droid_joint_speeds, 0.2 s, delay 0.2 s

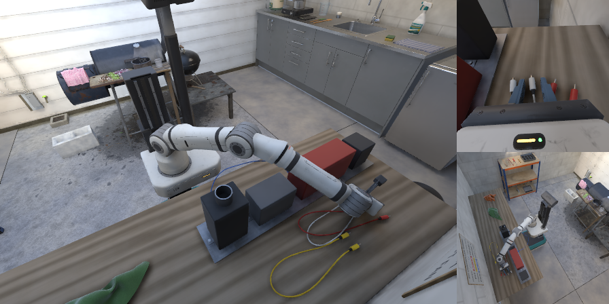R joints -30 64 47 58 58 -93, 677 547 915, -7 79 -61, 100 9 0, 32. Torso joints 441. Base. Camera 817 -99 1596, -64 34 -69, 50 86 -4

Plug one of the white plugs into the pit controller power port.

[0.00, 0.02, -0.04, -0.01, 0.01, 0.02, 1.00, 0.000, 0.000, 0.000, 0.00]
